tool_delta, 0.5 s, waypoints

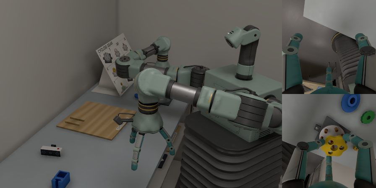R 133 743 1719, 0 100 0, 31 0 95, 63, tips 0 -20 146, 42 24 146, -42 24 146. L 35 611 881, 0 100 0, -56 0 83, 142, tips 0 82 147, 71 -41 147, -71 -41 147. Base. Camera 842, 1 42 91, 100 -3 0

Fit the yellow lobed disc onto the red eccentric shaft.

R498500525500500502485t500505498i487495498m513495498 L500500500500500500500 B500500500
